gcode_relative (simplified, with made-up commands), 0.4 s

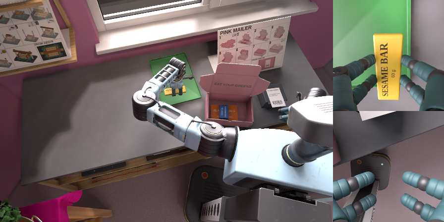R 370 -161 917, 0 0 -100, 13 -99 0, 34, tips 19 -25 109, 19 25 110, -19 25 110, -19 -25 110. L 442 424 859, 0 0 -100, -93 -38 0, 34, tips 19 25 130, 19 -25 131, -19 -25 131, -19 25 131. Base. Camera -185 318 1956, 41 10 -91, 23 -97 -1

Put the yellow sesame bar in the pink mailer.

T1 G91 G1 X-0.4 Y0.0 Z0.1
T2 G91 G1 X-53.2 Y-73.2 Z30.7 A0.0 B0.0 C-5.1 S18.6
